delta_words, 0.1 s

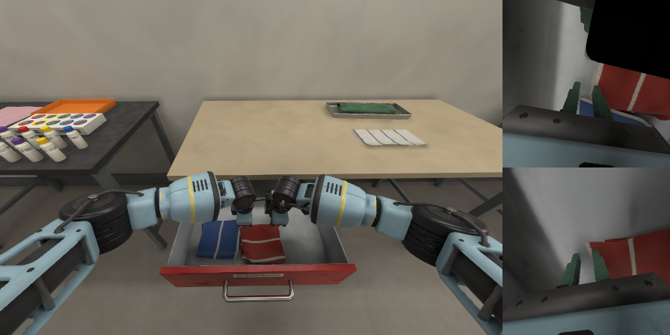R 82 582 336, -10 98 15, 1 15 -99, 23. L -15 582 335, 6 99 15, 0 15 -99, 24. Base. Head 0 43. Camera 1290, 0 68 73, 100 0 0

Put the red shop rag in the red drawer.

R right 1 down 6 near 2 tipaway 0 open 1 L left 1 down 6 near 1 tipaway 0 open 1 E500501
